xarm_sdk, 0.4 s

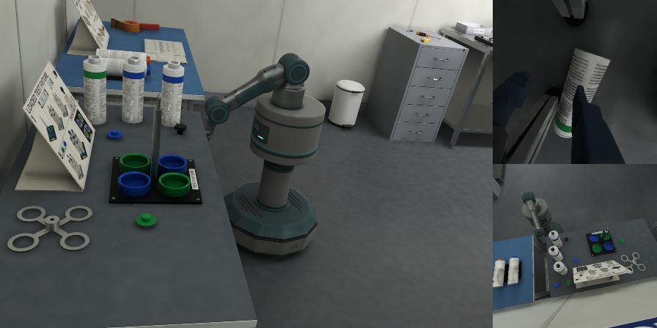R 465 -73 125, 10 5 -99, -89 44 -7, 70. Base. Camera 1335 1725 1584, -48 -74 -48, -87 48 15
arm.set_servo_cartesian([465.1, -72.8, 124.7, -176.0, 5.2, -116.1])
arm.set_gripper_position(661)
base.move(0.0, 0.0, 0.0)

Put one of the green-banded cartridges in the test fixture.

arm.set_servo_cartesian([465.1, -72.9, 105.9, -176.0, 5.2, -116.1])
base.move(-0.1, -0.2, 0.0)
